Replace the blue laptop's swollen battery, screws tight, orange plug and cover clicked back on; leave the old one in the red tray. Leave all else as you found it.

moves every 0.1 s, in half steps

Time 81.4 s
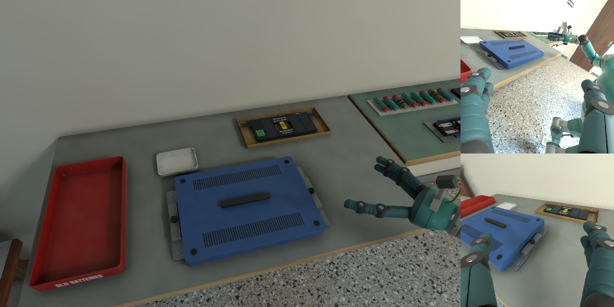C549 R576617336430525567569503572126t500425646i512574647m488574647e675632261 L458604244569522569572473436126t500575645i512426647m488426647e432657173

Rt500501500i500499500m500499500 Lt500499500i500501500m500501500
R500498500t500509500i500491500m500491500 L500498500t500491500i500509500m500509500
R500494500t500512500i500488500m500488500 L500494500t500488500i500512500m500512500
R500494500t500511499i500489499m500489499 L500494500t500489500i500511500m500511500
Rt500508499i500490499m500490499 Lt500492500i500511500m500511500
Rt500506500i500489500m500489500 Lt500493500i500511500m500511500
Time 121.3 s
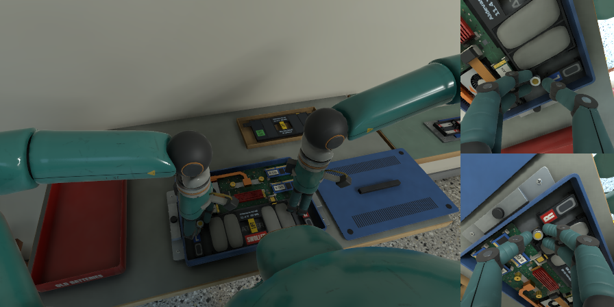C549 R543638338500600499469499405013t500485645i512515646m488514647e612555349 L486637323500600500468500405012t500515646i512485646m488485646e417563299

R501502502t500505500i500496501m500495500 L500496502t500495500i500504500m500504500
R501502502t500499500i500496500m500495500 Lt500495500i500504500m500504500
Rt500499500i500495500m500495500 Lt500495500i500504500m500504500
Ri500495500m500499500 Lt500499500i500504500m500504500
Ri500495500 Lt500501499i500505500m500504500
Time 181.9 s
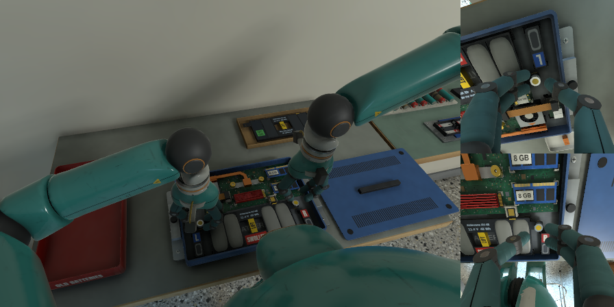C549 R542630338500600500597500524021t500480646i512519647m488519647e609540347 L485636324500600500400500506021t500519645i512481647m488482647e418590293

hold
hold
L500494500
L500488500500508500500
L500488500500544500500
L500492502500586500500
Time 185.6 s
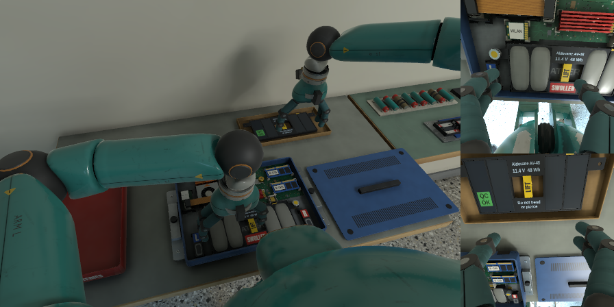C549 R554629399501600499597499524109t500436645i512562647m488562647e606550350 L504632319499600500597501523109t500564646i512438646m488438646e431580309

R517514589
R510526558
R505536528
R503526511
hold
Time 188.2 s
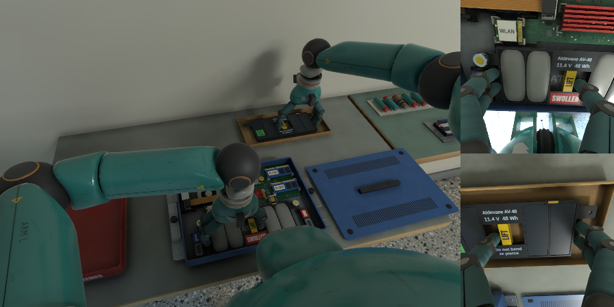C549 R558643413502600501597498524109t500436645i512563646m488562646e595564352 L505640320500600500597500523109t500564646i512438646m488437646e431584307

hold
hold
hold
hold
R500502500t500501500 L500502500500500502500t500499501
L500504500
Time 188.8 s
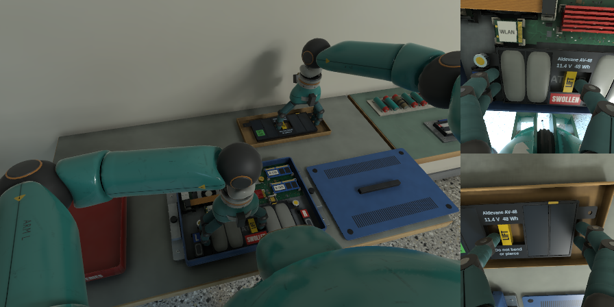C549 R558643413502600501597498525109t500436645i512563646m488562646e595564352 L505640320499600500597501523110t500564645i512438646m488437646e431584308

hold
hold
R502504500
R502506500
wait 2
Rt500506500i500495500m500494500 Lt500494500i500506500m500506500
Lt500495500
R500506500i500494500 L498506500i500506500m500506500
Rt500505501i500494501m500493501 Lt500495501i500500501m500501501
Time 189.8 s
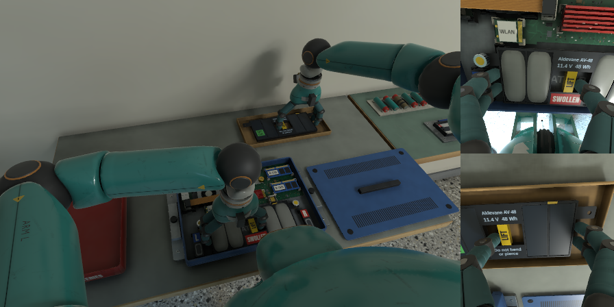C549 R558643413502600501597498524105t500438644i512560646m488560646e595564352 L505640320499600501597500523106t500563645i512441646m488441646e431584308

Rt500500501i500498501m500498501
Rt500507502i500494501m500493501 Lt500497501i500502501m500502501
Rt500514502i500489501m500489501 Lt500493502i500508501m500508501
Rt500520502i500485501m500484501 Lt500486502i500513501m500513501
Lt500479502i500516501m500517501
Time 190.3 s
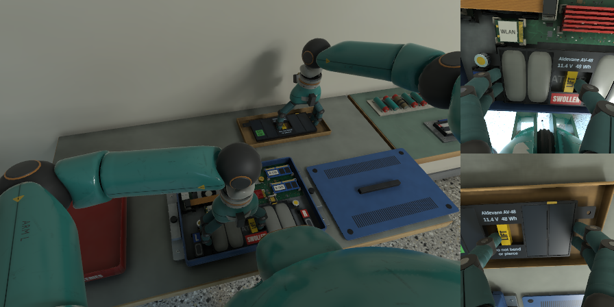C549 R558643413502600501597498524102t500439645i512558646m488558646e595564352 L505640320499600501597501523103t500562645i512442647m488442646e431584308

Rt500520501i500484501m500484501 L500506500m500515501
Rt500520501 Li500515501m500515501
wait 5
L500504500
R500502500 L500500500
R500498498 L500496500
R500494500 L500494500
R502492500 L500490500
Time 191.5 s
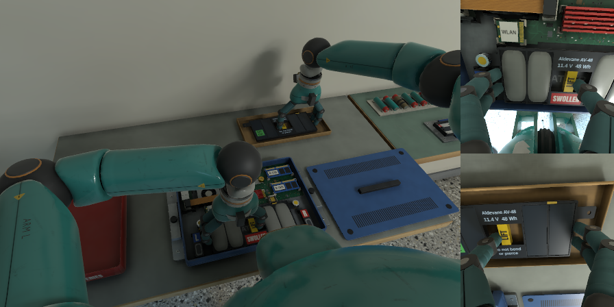C549 R558643413502600501597498524102t500439645i512558646m488558646e596563352 L505639320499600500597501523102t500561646i512443647m488443646e431584308

R500490500 L500490500
R500490500 L502492500
R500492500 L502492500
R500494500 L500494498
R500496498 L500494498
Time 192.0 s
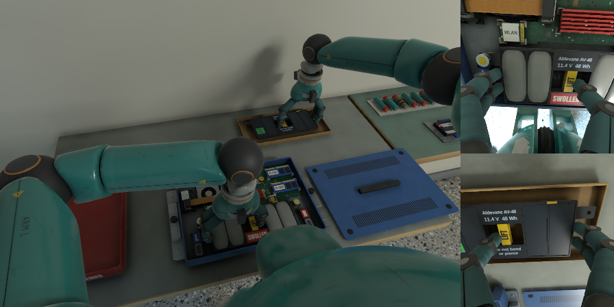C549 R558640413503600501597497524102t500439645i512558646m488558646e596562352 L505637320498600500597502523102t500561646i512443647m488443646e432582309

hold
hold
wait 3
R498502500 L500502500
hold
hold
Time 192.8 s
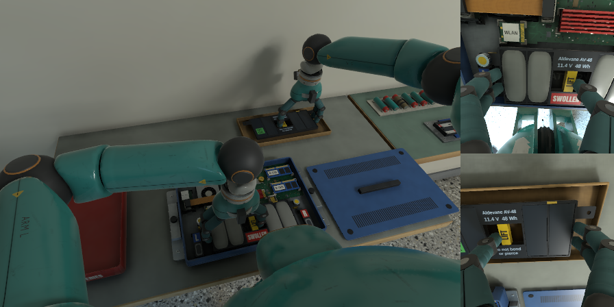C549 R558640413503600501597497524102t500439645i512558646m488558646e596562352 L505637320498600500597502523102t500561646i512443647m488443646e432582309

hold
R500482498 L500488498
R500464498 L500478498
R500452500 L500468500
R500454498 L500468500
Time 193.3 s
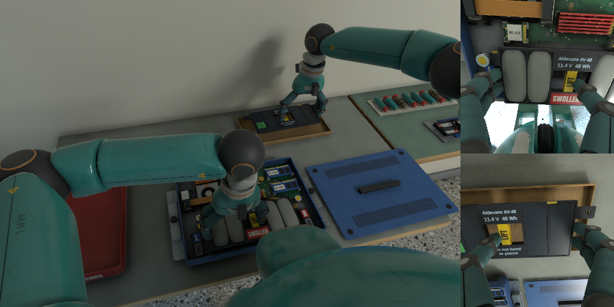C549 R558633413503600501597497524102t500439645i512558646m488558646e597558352 L505632320498600500597502523102t500561646i512443647m488443646e432580309

R500470500 L500480500
R500490500 L500492500
L500498500
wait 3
R500498500
hold
hold
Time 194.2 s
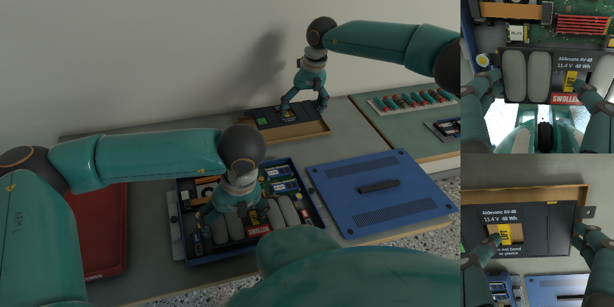C549 R558630413502600501597497524102t500439645i512558646m488558646e598556352 L505630320498600500597502523102t500561646i512443647m488443646e432578310

R500498500 L480498499500490498500
L457498500500480498500
L438498499500472498500
L428500499500466500500
L424500498500462500500
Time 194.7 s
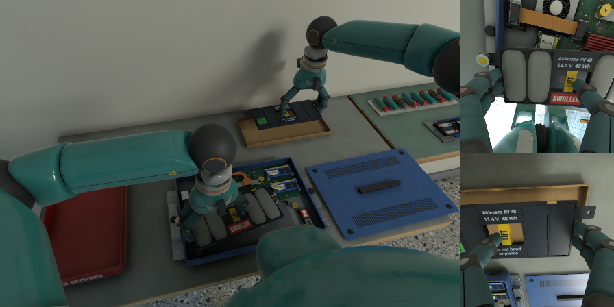C549 R558630413502600501597497524102t500439645i512558646m488558646e598556352 L492630320499600500591501542102t500561646i512443647m488443646e421577301

L426498498500462500500
L428498499500464500500
R497498495 L432500500500464500500
R490498473 L436500501500462500500
R483498444 L440498500502462500500
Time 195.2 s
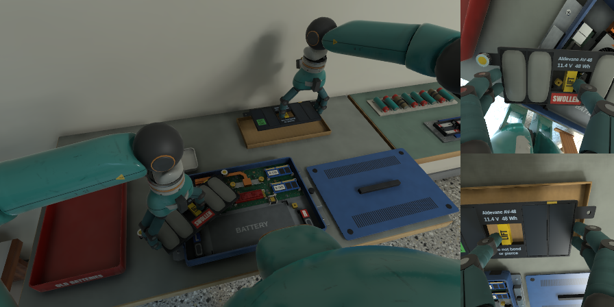C549 R557630411503600501597497524102t500439645i512558646m488558646e599555352 L473630320499600499570501571102t500561646i512443647m488443646e407574286

R475496418 L440498500502464500500
R469496402500500502500 L440500500502464500500
R466498397 L440500500500464500500
R466498395e519472490 L440500500500464500500
R466498395e510474492 L440500500502462500500
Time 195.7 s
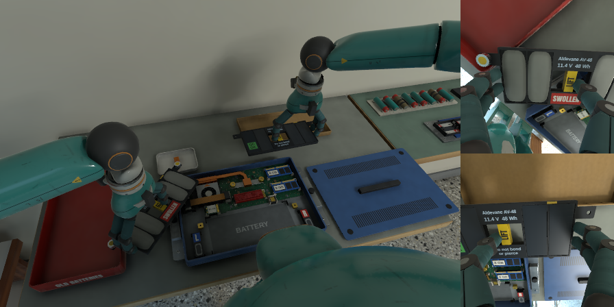C549 R549630385502600501597498524102t500439645i512558646m488558646e609548349 L457631320499600499542501591102t500561646i512443647m488443646e400570273

R464498394497500503500e503480495 L438500499502462500500
R466500395 L440500500502464500500
R468496397 L440498500502464500500
R466498395 L440500500502462500500
R464500394500500502500 L438500499502462500500
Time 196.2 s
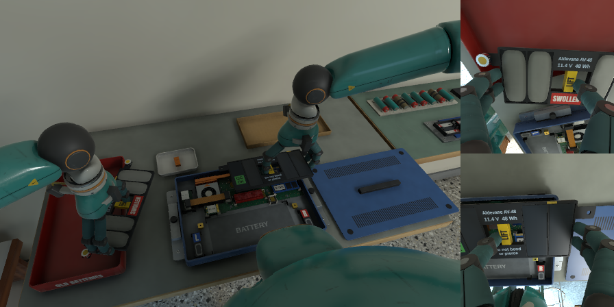C549 R539630357501600501597499524102t500439645i512558646m488558646e607543348 L440631320499600500507501600102t500561646i512443647m488443646e395565261

R464498396 L440498500502464500500
R467498399e455490505 L442498500500466500500
R471500402498500501500e449492506 L452498501500472500500
R474506413e449500506 L465500500502480500500
R481518442e462512505 L484498500502490500500
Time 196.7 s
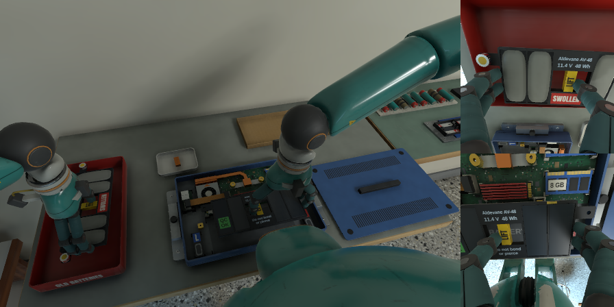C549 R530631330500600501597500524102t500439645i512558646m488558646e595542350 L426631320500600499478501598102t500561646i512443647m488443646e394561253

R490526473e476518504
R496520491e491514502
R500508498
hold
R500500500500500502500
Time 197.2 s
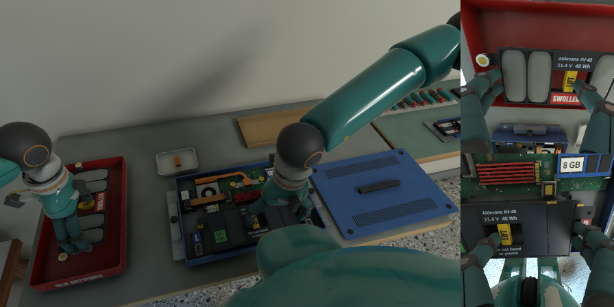C549 R528635326500600500597500524102t500439645i512558646m488558646e591544351 L426631320500600500477500597102t500561646i512443647m488443646e394561253

R500498500
L500498500
Lt500482501i500516501m500516501
hold
L500496500
hold
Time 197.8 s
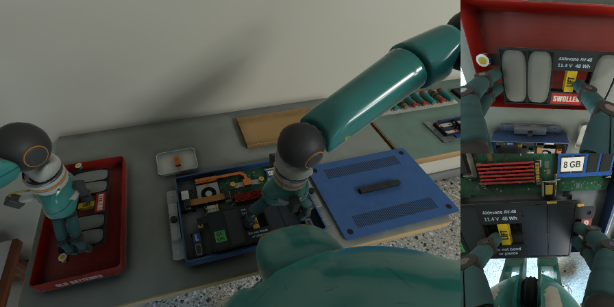C549 R528635326499600500597501524102t500439645i512558646m488558646e592544351 L426631320500600500477500597102t500561646i512443647m488443646e394561253

hold
hold
R498504501 L499516504
R497510503 L499534506
R497512503 L501540504
R498512501 L500534502
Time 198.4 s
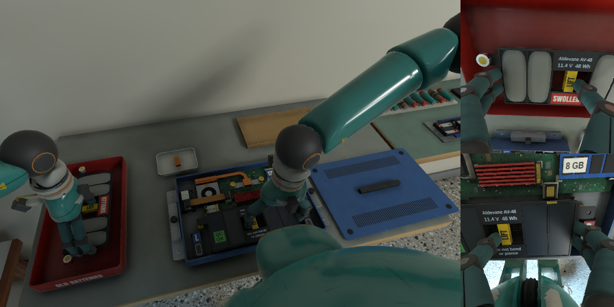C549 R528637327499600500597500524102t500439645i512558646m488558646e591546351 L426637321500600499477501597102t500561646i512443647m488443646e394564254

L500520500
hold
hold
hold
R502500499 L500500500
R502504499 L500504500
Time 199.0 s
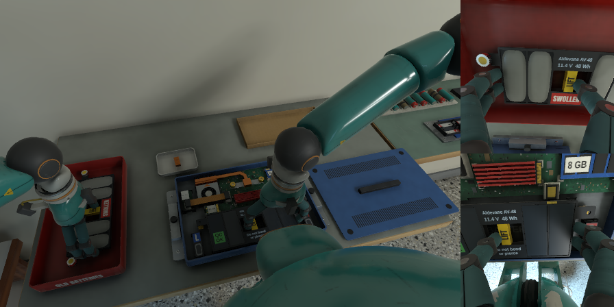C549 R528638327499600500597500524102t500439645i512558646m488558646e591546351 L426640321500600500477500597101t500561646i512443647m488443646e394566255

R500508498 L500508498
R500508500t500518501i500484501m500483501 L500510498
R500508500 L500510498
R500510500 L500508500
R500510500 L500508500
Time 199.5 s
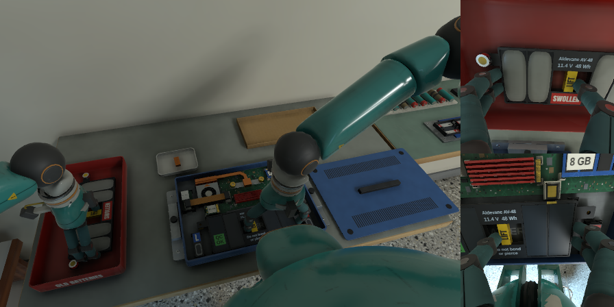C549 R528641327499600500597500524102t500439645i512558646m488557646e590548351 L425642321500600500477500597102t500561646i512443647m488443646e394567255

R500498500 L500498500
hold
hold
hold
hold
hold
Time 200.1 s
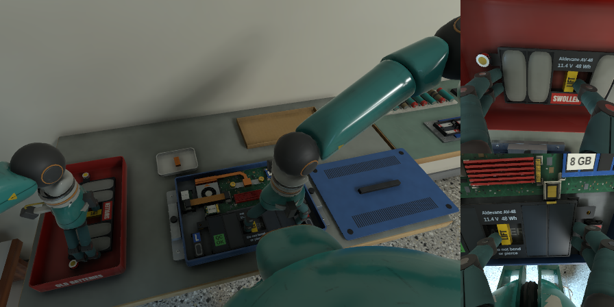C549 R528640327499600500597500524102t500439645i512557646m488557646e590548351 L425642321500600500477500597102t500562645i512443647m488443647e394567255

Rt500518501m500485501 Lt500482501i500514501m500515501
R500500500500500500500t500508501i500493501m500493501 L500500500t500492501i500507501m500507501
Rt500499500i500501500m500501500 Lt500501500i500499500m500499500
Rt500499500i500502500m500502500 Lt500502500i500498500m500498500
Rt500498500i500503500m500503500 Lt500502500i500497500m500497500
Rt500497500i500504500m500504500 Lt500503500i500497500m500497500
Rt500497500 Lt500502500
Rt500499500m500503500 Lt500500501i500498500m500497500
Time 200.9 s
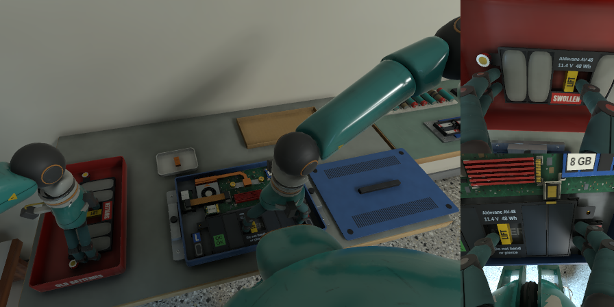C549 R528641327499600500597500524111t500434645i512562646m488562646e590548351 L426642321499600500477500597110t500566645i512439647m488439647e394567255

Rt500501500m500501500 Lt500498500m500498500
R500492500t500502500 L500492500
R500478500 L500478500
R500466500 L500458500t500499500
R500460500 L500440500
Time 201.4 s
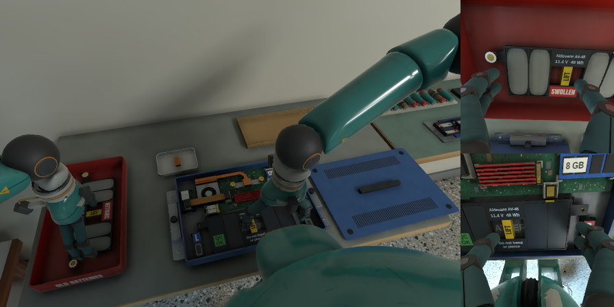C549 R528635327499600500597501524110t500435645i512563646m488563646e591546351 L425636321499600500477500597109t500564645i512438647m488438647e394565254

R500468500 L500436500
R502484499 L500444500
R500496500 L500466500
L500486500
hold
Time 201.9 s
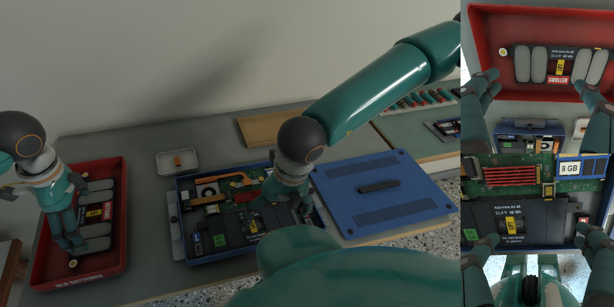C549 R528632327499600500597500524110t500435645i512563646m488563646e592543350 L426626321499600500477500597109t500564645i512438647m488438647e394560253

R500500500
Rt500501500i500498500m500498500 Lt500499500m500501500
R507498506501500502500t500510500i500490500m500490500 L500500498500504500500t500490500i500509500m500509500
R517496515503498505500t500512500i500487500m500487500 L499502496498514500500t500488500i500511500m500512500
R529492524506494508500t500511500i500487500m500487500 L498502493498524500500t500490500i500511500m500512500
R539488532508492510500t500507500i500487500m500487500 L499502489500532500500t500494500i500511500m500512500
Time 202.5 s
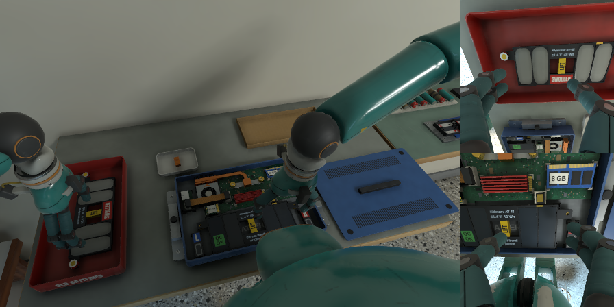C549 R532631331495600504596504527085t500447645i512549646m488549646e599542350 L425626319500600499490501600086t500552645i512449647m488450647e394559252

R546486538510492511500t500504500i500487500m500487500e577484482 L499500487500536500500t500496500i500511500m500512500
R548484541511492513500t500505500i500487500m500487500e582484475 L499500487500538500500t500495500i500512500m500512500
R549484543511490513500t500507500i500488500m500488500 L497502487500538500500t500493500i500512500m500512500
R551484544511490513500t500509500i500488500m500488500 L497502487500536500500t500491500i500512500m500512500
R549484543511490513500t500510500i500488500m500488500 L497500489500536500500t500491500i500512500m500512500
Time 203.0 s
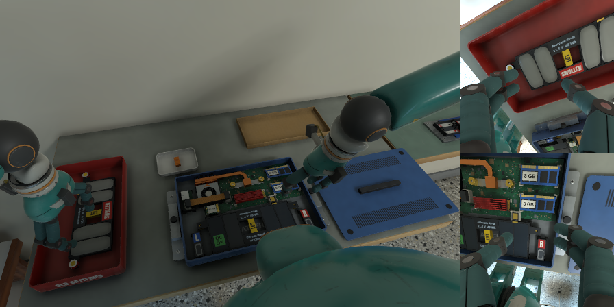C549 R546626342482598512592512536056t500457645i512530646m488531646e622539342 L425626316499600500525500597059t500543645i512467647m488468647e394558249

R549484543511490513500t500512500i500488500m500488500 L497500489500536500500t500491500i500512500m500512500
R549486543511492513500t500512500i500489500m500489500 L497502487500536500500t500488500i500513500m500512500
R549486543511492513500t500512500i500495500m500495500 L499502487500538500500t500488500i500511500m500507500
R551484544511490513500t500511500i500496500m500496500e564494442 L499502489500538500500t500488500i500506500m500505500
R549484543511490513500t500511500 L497502489500536500500t500488500i500504500m500504500
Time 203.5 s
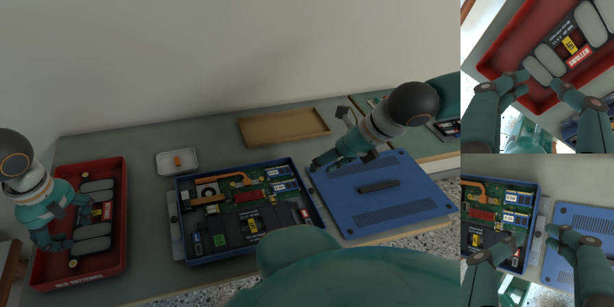C549 R559622354468593520587520546027t500475645i512519646m488519646e643539328 L424627313499600500557500582028t500526646i512482647m488480647e394556246

R549484545511490513500t500501500i500497500m500497500 L497502487500536500500t500498499i500503499m500503499
R549484543511492513500t500505498i500493498m500493498 L497500487498536500500t500494498i500507498m500508498
R549484543511492513500t500501500i500499500m500499500 L497500489498536500500t500499500i500501500m500501500
R551484546511490513500t500507499i500497499m500497499 L499502487500536500500t500492499i500504499m500504499
R551484546511490513500t500501501i500503501m500503501 L499502487500536500500t500499501i500497501m500497501
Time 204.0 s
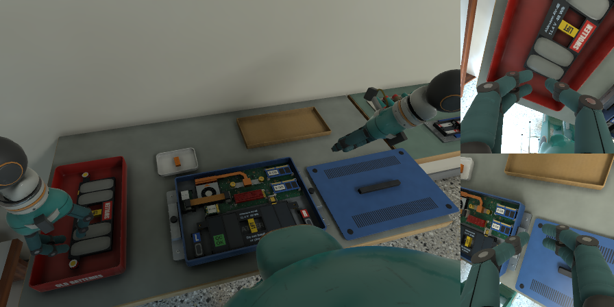C549 R573618366455586526579525555017t500481644i512515646m488515646e655540313 L423627309499600500582501558015t500518645i512486646m488486646e394553243

R549484545513490514500t500502500i500499500m500499500 L497500489500538500500t500498500i500501500m500501500
R548486541511490513500t500500501i500503501m500502501 L497500489500538498500t500500501i500497501m500497501
R544488538510492511500 L499502487500536498500
R535490531508492508500 L497502487500536500500
R525492523506494508500m500501500 L497502487500536500500m500499500
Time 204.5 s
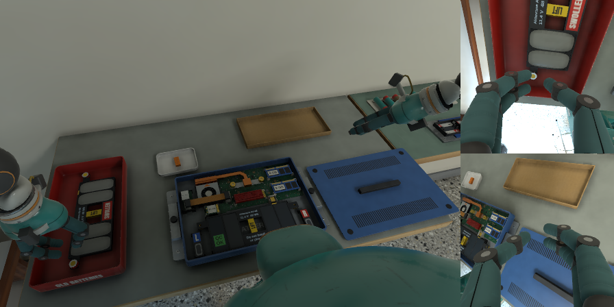C549 R584614376444578529572528564018t500482645i512517647m488517647e660540305 L423628306500600500597500525017t500518645i512484647m488483647e394551239

R515494514m500501500 L499502489500536500500
L497502489500536500500
L495510486498530500500
L496522483498522500500
L499522487500512500500
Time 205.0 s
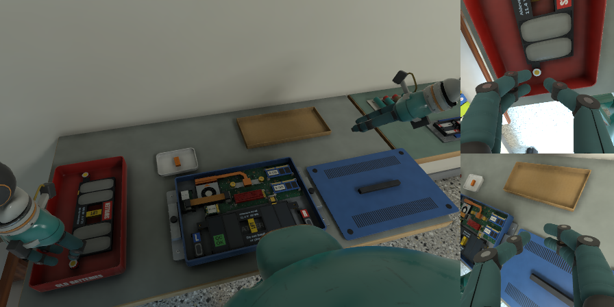C549 R585614377443577529571528564019t500482645i512517647m488517647e660541305 L422631302500600500600500498018t500518645i512483647m488483646e395549237

L500510494
hold
L500500500
hold
L500504500
L500508502
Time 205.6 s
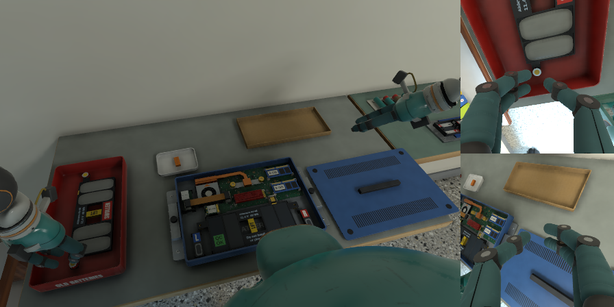C549 R585613377443577529571528564019t500482645i512517647m488517647e660541305 L422632302500600500600500498018t500518645i512483647m488483646e395549236

L501510502
L501512502
L502512500
L500512500
L500510502
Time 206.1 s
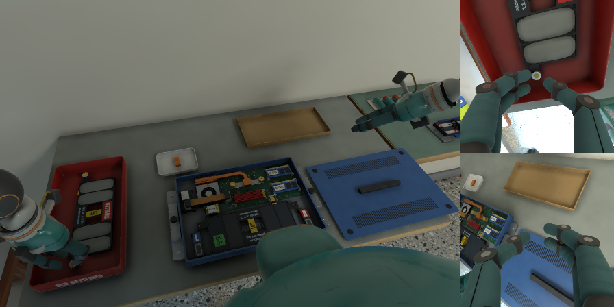C549 R585613377443577529571528564019t500482645i512517647m488517647e660541305 L422635302500600500600500498018t500518645i512483647m488483646e394551237

L500510502
L502512500
L502512500
L500510502
L500510502
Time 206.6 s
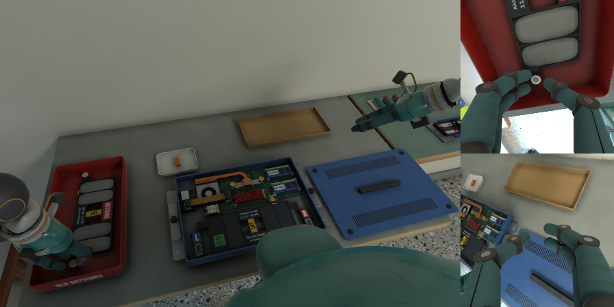C549 R585613377443577529571528564019t500482645i512517647m488517647e660541305 L422638303500600500600500498018t500518645i512483647m488483646e394553238

L500512502
L500512500
L500512500
L500512500
L500500500
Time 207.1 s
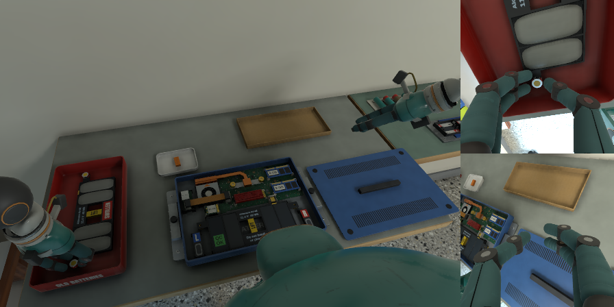C549 R585613377443577529571528564019t500482645i512517647m488517647e660541305 L422640303499600501600501498017t500518645i512485646m488483646e394555239

L502498499i500498501
Li500498501
hold
L500500500
Li500499500
L500500500500498500500
L500500500500484500500
